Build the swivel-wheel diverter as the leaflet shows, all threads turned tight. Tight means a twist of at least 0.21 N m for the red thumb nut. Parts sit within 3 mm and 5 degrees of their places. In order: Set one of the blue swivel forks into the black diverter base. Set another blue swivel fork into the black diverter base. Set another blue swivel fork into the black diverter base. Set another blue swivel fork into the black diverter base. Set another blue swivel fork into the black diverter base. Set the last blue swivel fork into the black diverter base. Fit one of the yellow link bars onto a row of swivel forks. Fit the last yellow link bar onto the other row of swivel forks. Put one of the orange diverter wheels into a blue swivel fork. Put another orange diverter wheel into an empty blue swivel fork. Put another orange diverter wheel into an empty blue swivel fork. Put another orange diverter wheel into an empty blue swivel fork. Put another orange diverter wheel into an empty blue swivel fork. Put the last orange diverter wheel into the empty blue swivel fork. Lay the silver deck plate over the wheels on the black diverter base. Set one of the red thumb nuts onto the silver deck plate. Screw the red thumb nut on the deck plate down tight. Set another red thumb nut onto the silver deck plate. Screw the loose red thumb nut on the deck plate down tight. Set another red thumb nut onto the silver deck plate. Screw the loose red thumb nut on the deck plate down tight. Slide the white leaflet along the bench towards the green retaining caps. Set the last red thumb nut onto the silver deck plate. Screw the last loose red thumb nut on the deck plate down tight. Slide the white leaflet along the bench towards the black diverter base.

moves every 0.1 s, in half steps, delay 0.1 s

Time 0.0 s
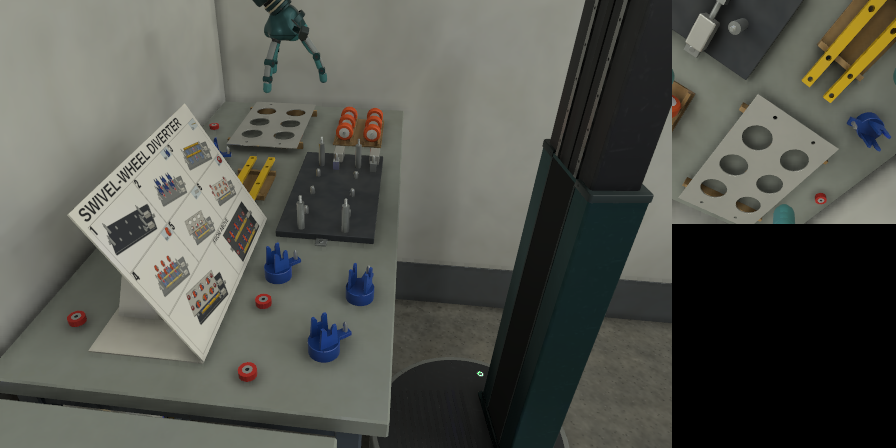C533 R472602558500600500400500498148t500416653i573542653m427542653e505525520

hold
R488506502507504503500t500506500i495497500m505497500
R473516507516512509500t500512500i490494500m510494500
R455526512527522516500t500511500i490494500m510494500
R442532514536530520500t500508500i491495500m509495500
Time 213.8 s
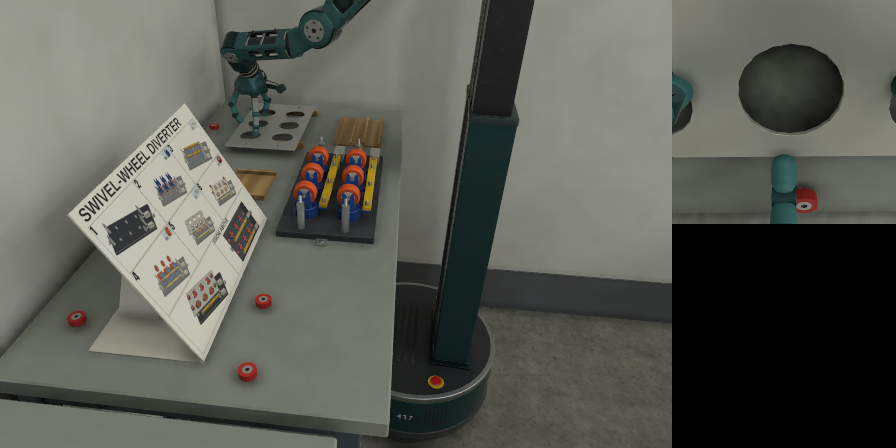C533 R434656622485599502439493421097t500431652i568539652m481511650e491579585

Rt500544495i443467495m529483479
Ri446468497m526485481
Ri447467497m523487484
Rt500541496i446468497m505497498
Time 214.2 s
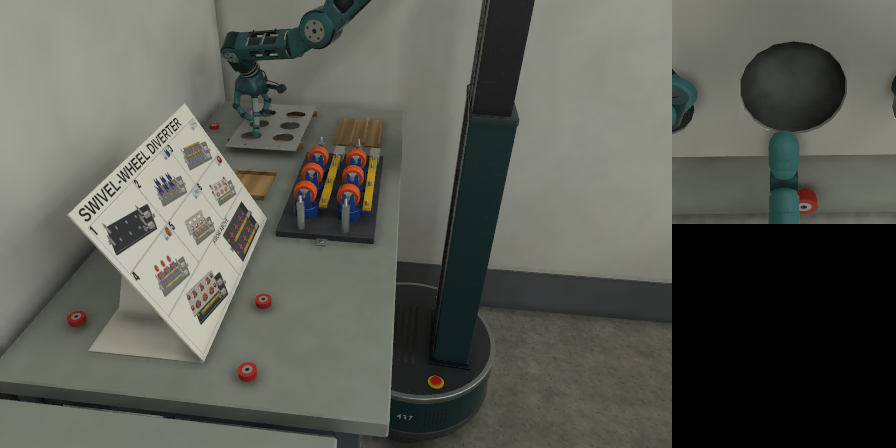C533 R435656622486599502439493421085t500433652i568540652m506497634e491579585

Ri446468497m499501504
hold
Rm491505510
Rm486508512
Rm486508511
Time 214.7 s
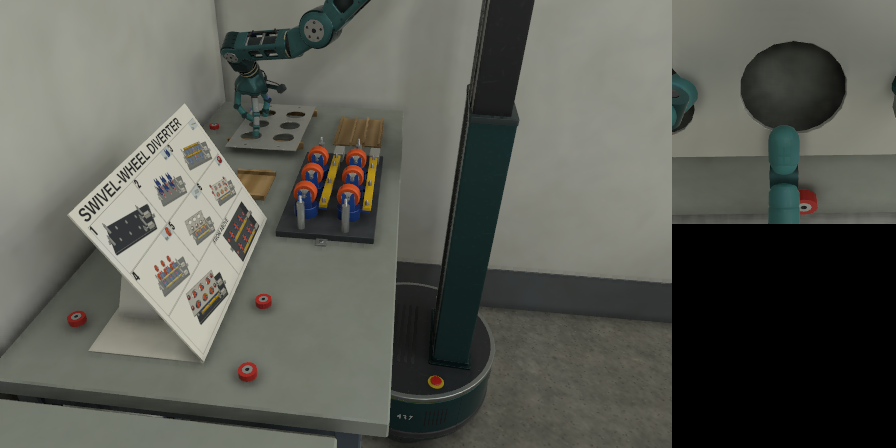C533 R435656622486599502439493421085t500433652i568540652m505497638e491579585

Rm489506508
Rm484509510
Rm481511510
hold
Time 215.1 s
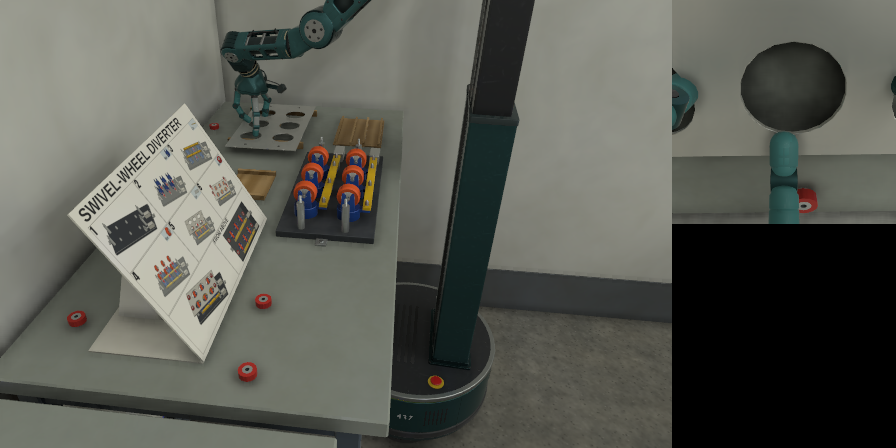C533 R435656622486599502439493421082t500433652i568540652m499501644e491579585

hold
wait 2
R502496500
R502490498
R500484500
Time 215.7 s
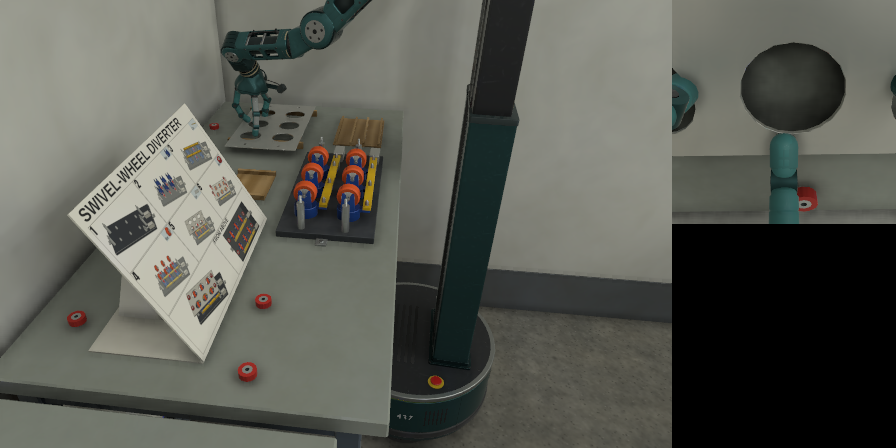C533 R434656622485599502439492421084t500433652i568540652m496502645e492580585

R500478500
R500470500m501500503
R500466500m506496501
R502472500m509495500
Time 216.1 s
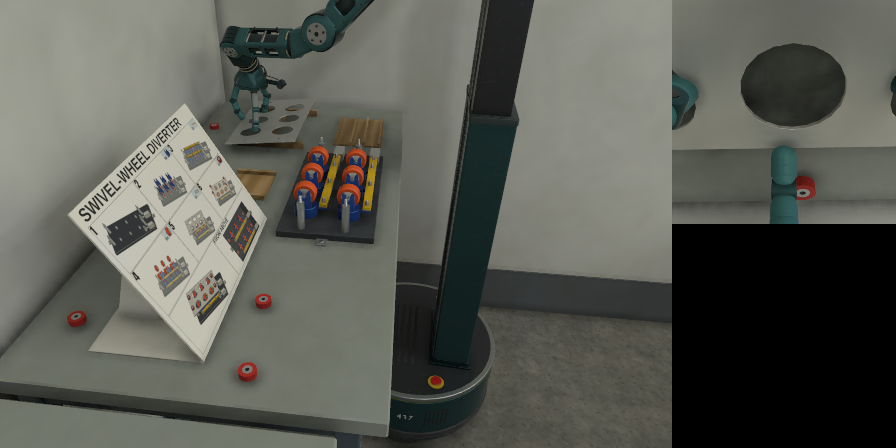C533 R434652622485599502439492421093t500433652i569540652m484509653e493581584

Rm511494498
R500496500m511494496
Rm507496495
hold
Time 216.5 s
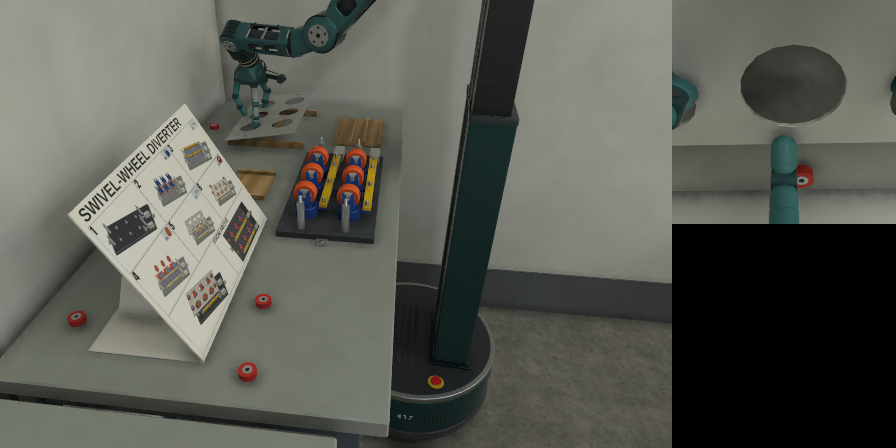C533 R435649622485599502439493421087t500433652i569540652m492504653e494582584

R504496499499498496500
R526488496499494496500
R551478489499490496500
R579470485500484498500
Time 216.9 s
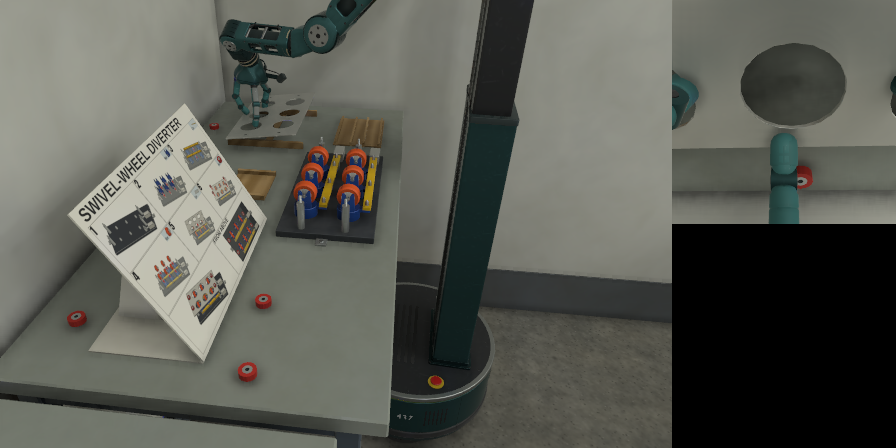C533 R436648622486599502440493420084t500433652i569540652m495503649e495583583

R594462482500476498500
R602458479500470498500
R602456479500468498500
R600458481500468498500
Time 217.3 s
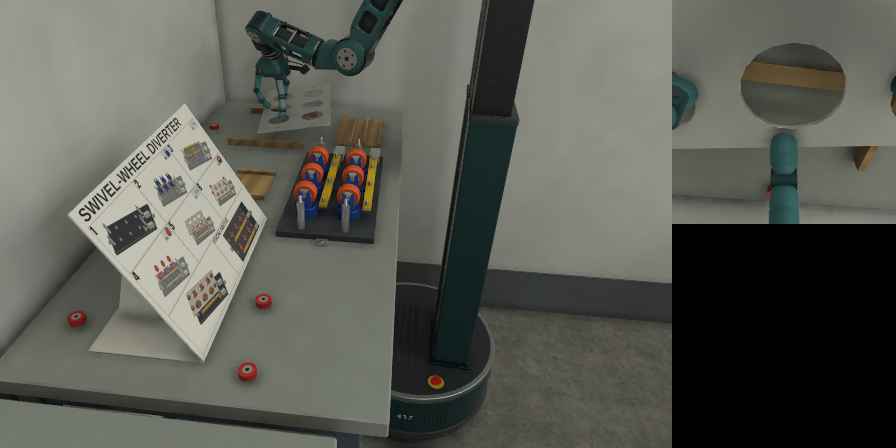C533 R455641618486599499454493412084t500433652i569540652m495503649e514595578

R600460481500468498500
R598460481500470498500
R594462482500474498500
R575468485500480498500
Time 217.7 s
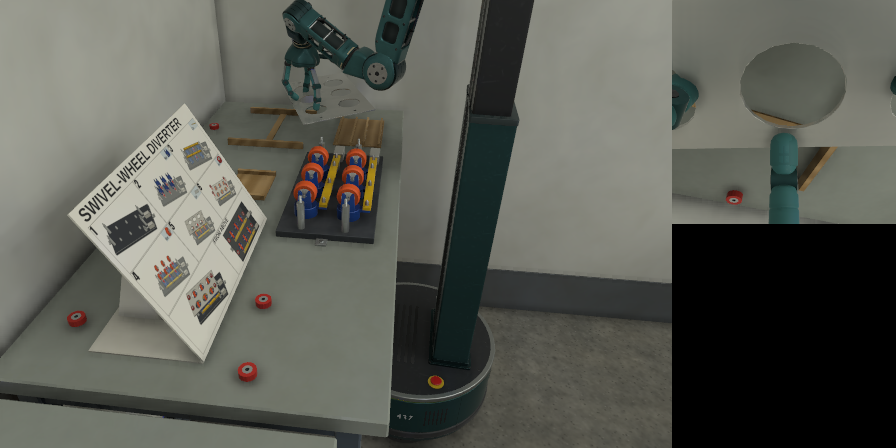C533 R476633614486599496475493403084t500433652i569540652m495503649e533601571

R553478489500488498500
R525488494
R508496499
hold
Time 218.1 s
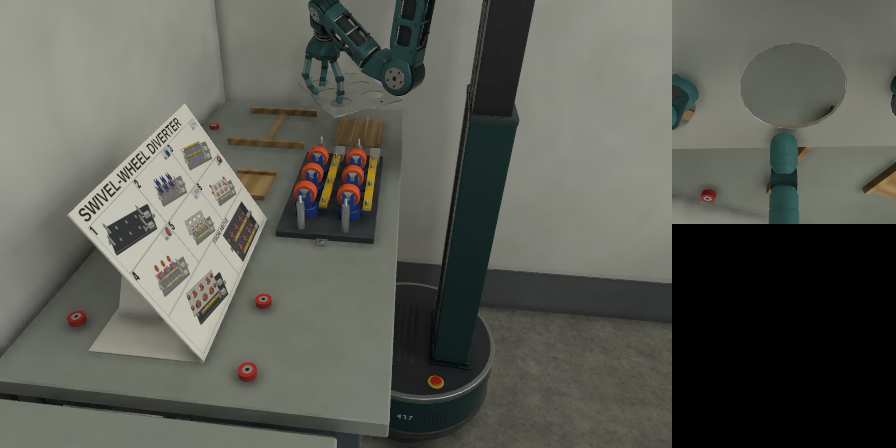C533 R488628611486599494485492401084t500433652i569540652m495503649e542603567

hold
B499500500
R500496500502498498500 B492500500
B480500500
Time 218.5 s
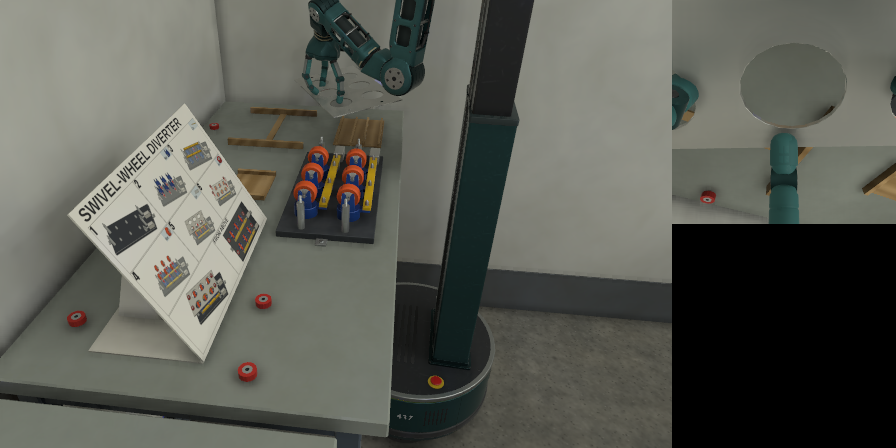C533 R488629611486599494485492401084t500433652i569540652m495503649e542603567

R504496499502500498500 B465500499
B452500499
B443500499
B439500499
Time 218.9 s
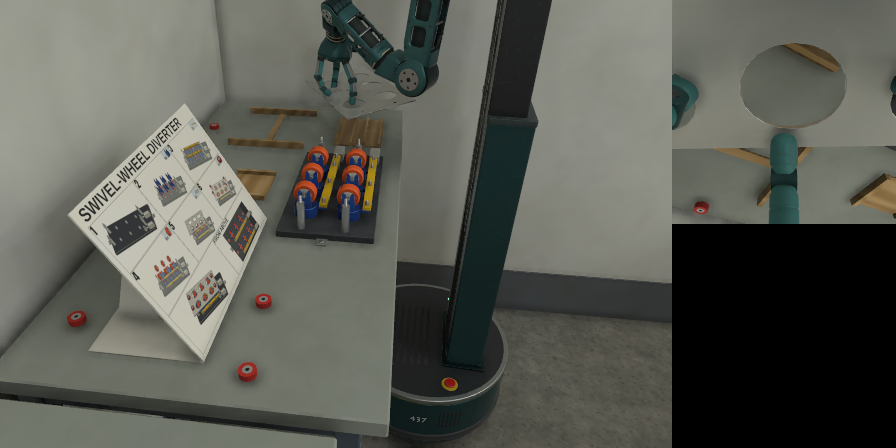C533 R500629609488599494485493401084t500433652i569540652m495503649e554603565

B439500499
B443500499
B451500499
B463500499
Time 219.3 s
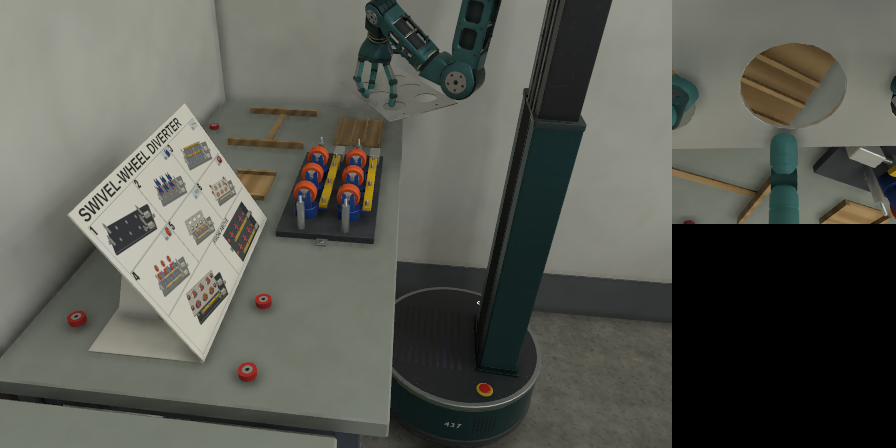C533 R526628605487599495485493401084t500433652i569540652m495503649e580603560

B476500500
hold
B499500504
B502500511
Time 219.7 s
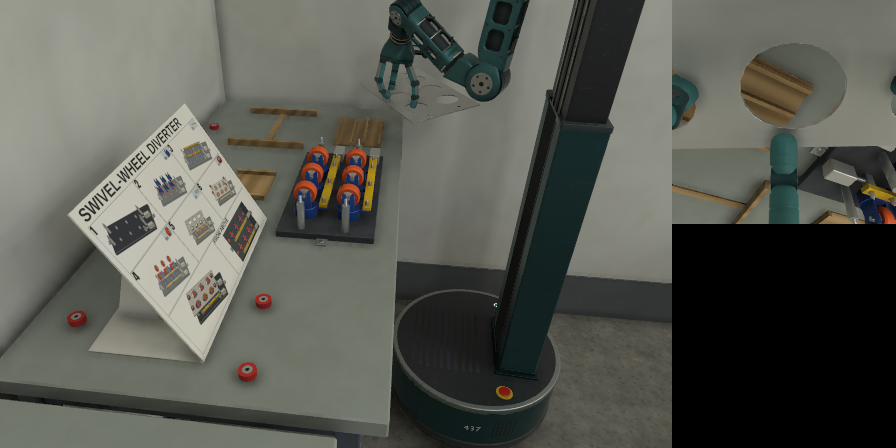C533 R538628602486599495485493401084t500433652i569540652m495503649e591603558

B501500520
B500500528
R508496497 B499500535
B499500542
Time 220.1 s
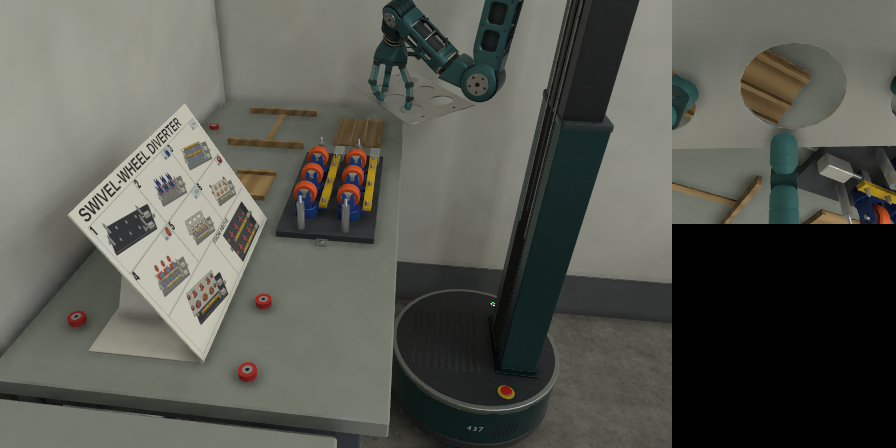C533 R534629599487599494490493401084t500433652i569540652m495503649e590603557

R500498498 B500500548
B500500554
B500500560
B500500566
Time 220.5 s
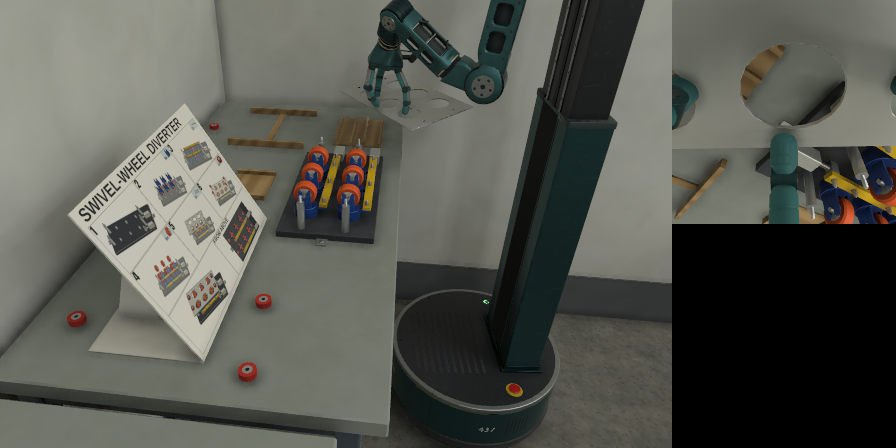C533 R529629587488599492503493400084t500433652i569540652m495503649e590603553

B500500571
B500500574
B500500578
B500500581
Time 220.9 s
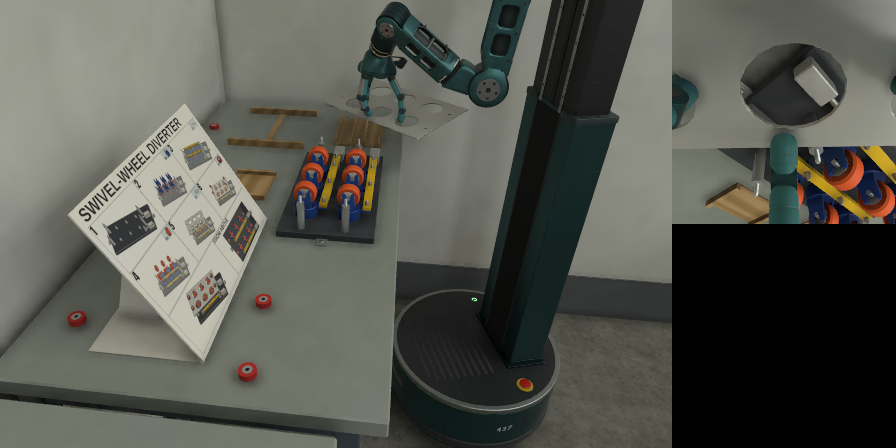C533 R523629569490599490523493403084t500433652i569540652m495503649e590603548

R500498498 B500500584
B500500585
B500500586
B500500586
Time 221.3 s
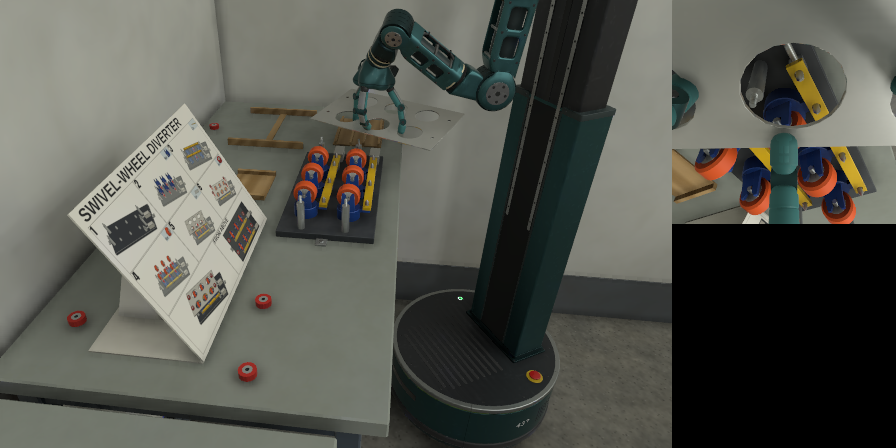C533 R522629546493599488546493412084t500433652i569540652m495503649e591603542

B500500586
B500500586
B500500584
B500500581
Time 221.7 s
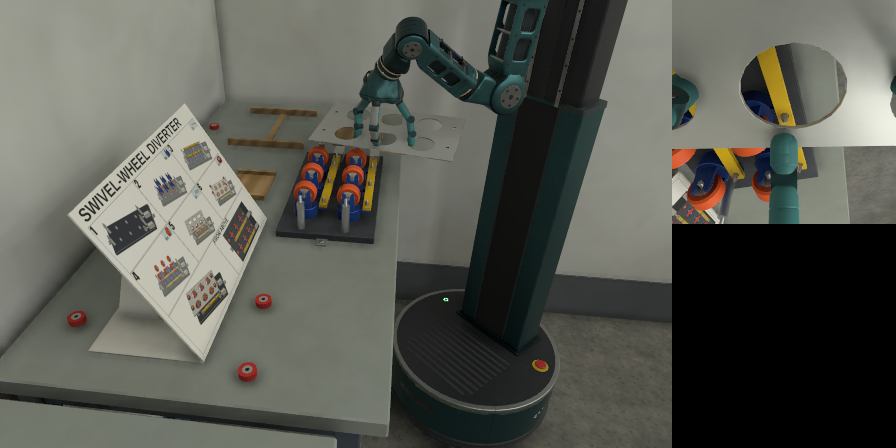C533 R526629523496599487567493426084t500433652i569540652m495503649e595603537

B500500577
B500500573
B500500569
B500500564
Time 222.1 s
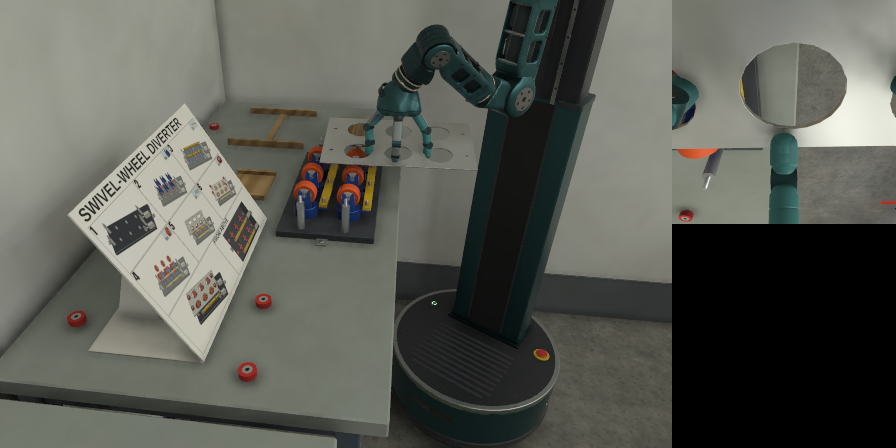C533 R535629503499599486582493443084t500433652i569540652m495503649e598603532

R498498502 B500500558
B500500552
B500500545
B500500538
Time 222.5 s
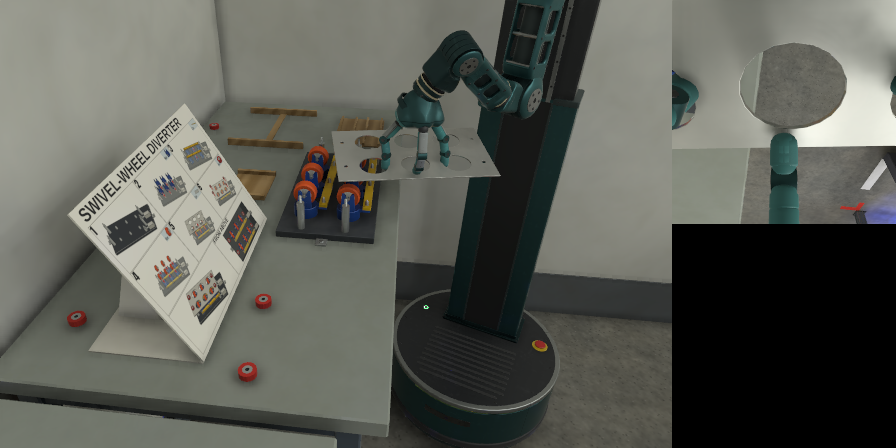C533 R544629490502599486591493458084t500433652i569540652m495503649e602603530

B500500532
B500500524
B500500516
R498496502 B500500509
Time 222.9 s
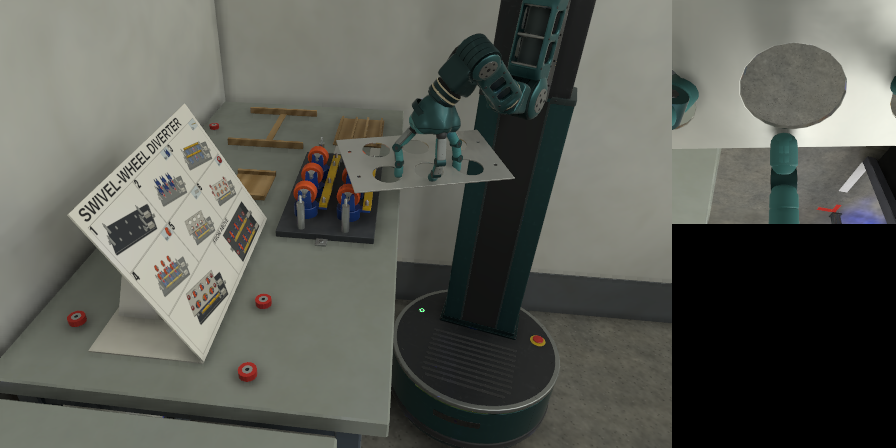C533 R551629483503599486594493467084t500433652i569540652m495503649e604603529

B502500503
B510500500
B520500499
B531500500
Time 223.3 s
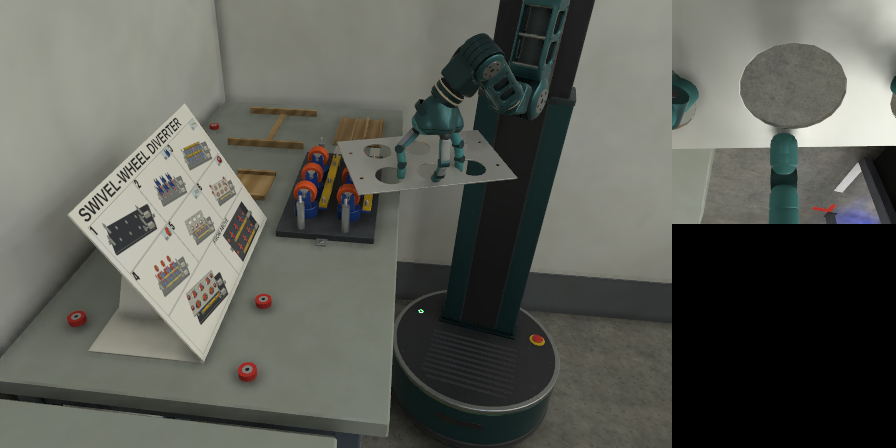C533 R551628482503599486595493469084t500433652i569540652m495503649e604603527

B541500500
B550500500
B557500500
B563500500
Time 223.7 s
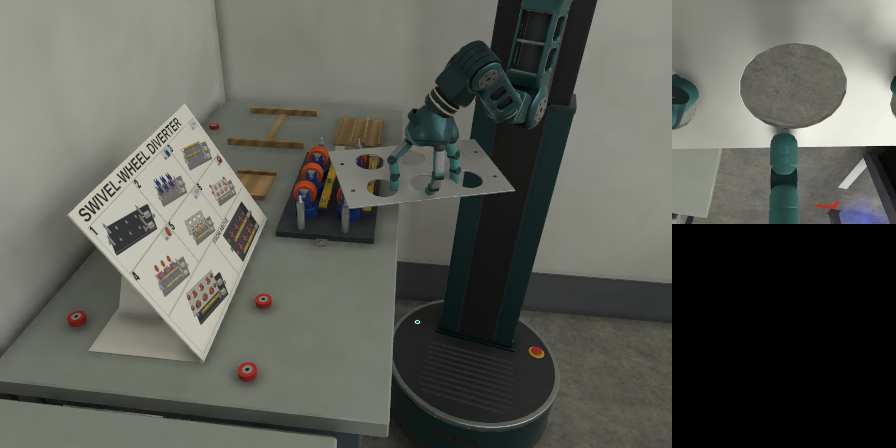C533 R546628466503599486595493469084t500433652i569540652m495503649e598603512

B567500501
B569500501
B569500501
B568500500
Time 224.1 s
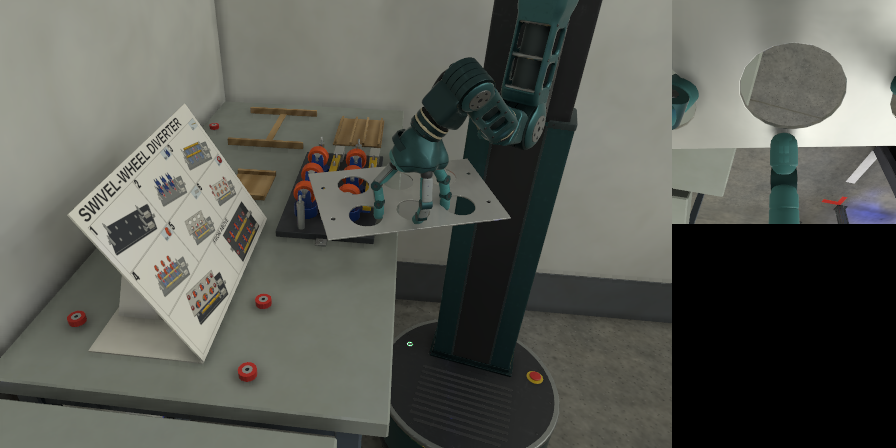C533 R536628440503599486595493469084t500433652i569540652m495503649e589603486

B565500500
B560500500
B553500500
B545500500
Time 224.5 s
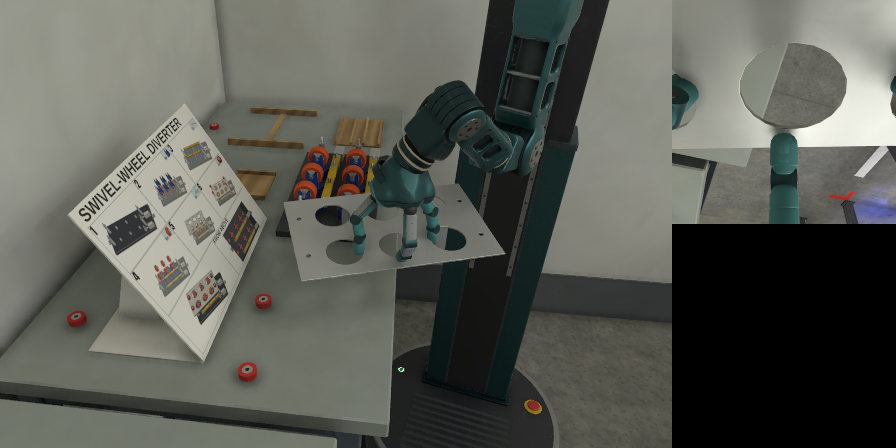C533 R527629413503599486595493469084t500433652i569540652m495503649e580603460

B536500500
B527500501
B516500501
B506500499
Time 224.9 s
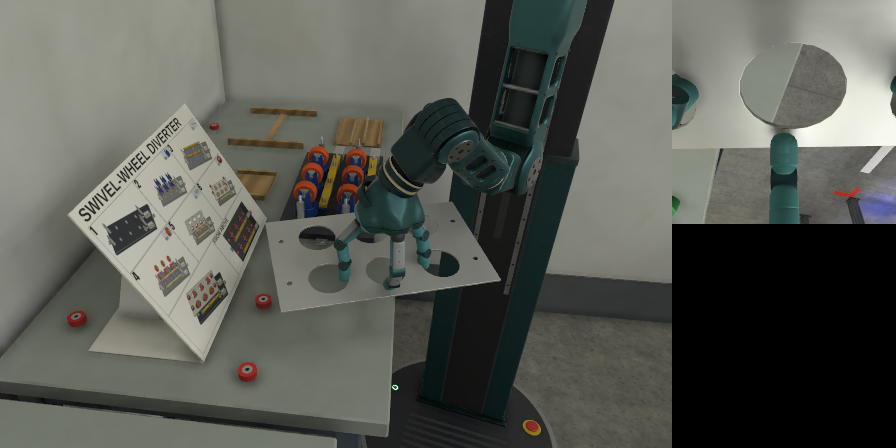C533 R521629398503599487595493469084t500433652i569540652m495503649e574603444

B500500490
B499500476
B500500461
B500500448
